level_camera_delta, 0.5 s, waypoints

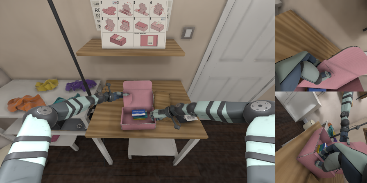R 115 608 395, -12 97 21, -98 -16 15, 7, tips 11 31 104, 18 49 105, 3 53 105, -11 56 102. L -71 518 544, 99 10 8, 12 -59 -80, 4, tips 15 -18 104, 17 -33 102, 3 -37 105, -10 -45 100. Base. Head 0 42. Camera 1456, 0 67 74, 100 0 0

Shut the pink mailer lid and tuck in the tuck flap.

R499487499499500500515t501488500i500509500m500509500r500509500 L501511497499500501496t499471490i497517488m502509494r500500500 B500500500
